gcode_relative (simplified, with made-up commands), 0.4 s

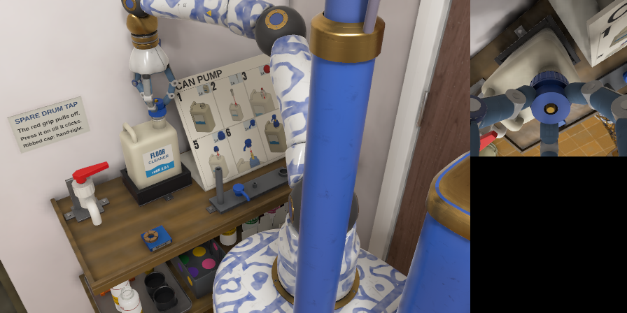R 604 -7 248, 1 0 -100, -95 -30 0, 29, tips 0 -21 146, 22 12 147, -18 11 146. Base. Camera -275 437 781, 64 -50 -59, -63 -77 -3

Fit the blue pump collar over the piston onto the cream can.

G91 G1 X-0.5 Y0.2 Z-18.5 A0.0 B0.0 C0.0 S14.2
M100 (thumb) 1.0 -1.3 0.4
